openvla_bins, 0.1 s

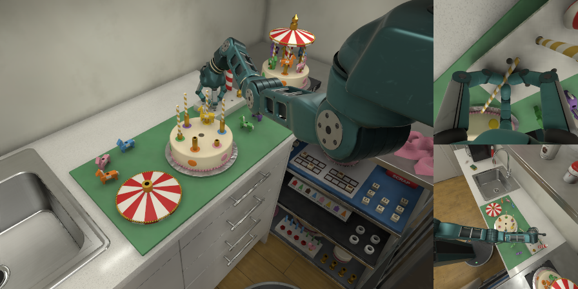R -17 -155 1103, -2 75 67, 94 25 -25, 11, tips 0 -14 137, 11 7 137, -12 7 136. Base. Camera 654, 2 -75 -66

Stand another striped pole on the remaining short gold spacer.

128 128 128 128 128 128 0 128 127 128 127 128 128 129 127 128 128 128 128
